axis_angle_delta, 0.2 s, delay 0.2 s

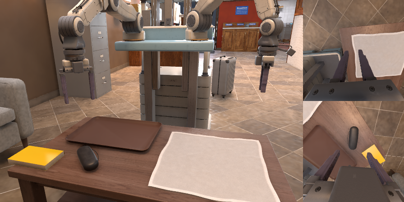R 873 -176 267, 0 0 -100, 72 -70 0, 80. L 541 481 254, 0 0 -100, 100 0 0, 28. Camera 1528 287 500, -91 -27 -31, -28 96 -2

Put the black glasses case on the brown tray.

right position: 0.0 0.0 -4.3
left position: 0.0 0.0 -4.3
